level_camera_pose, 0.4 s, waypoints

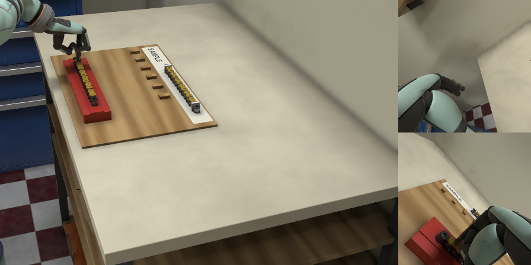R -258 542 1159, 16 99 6, 92 -17 34, 0, tips 18 37 68, 14 40 105, 5 37 62. L -418 251 1426, 0 100 0, -73 0 -69, 81, tips 13 10 103, 18 -89 104, 3 -90 105. Camera 1426, 2 54 84, 100 -4 0
R435635540516599506592483534000t500500500i500500500m500500500 L395563607500600500427500431081t500500500i500500500m500500500

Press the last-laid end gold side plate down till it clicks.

R436634540515599506593484534000 L396563607
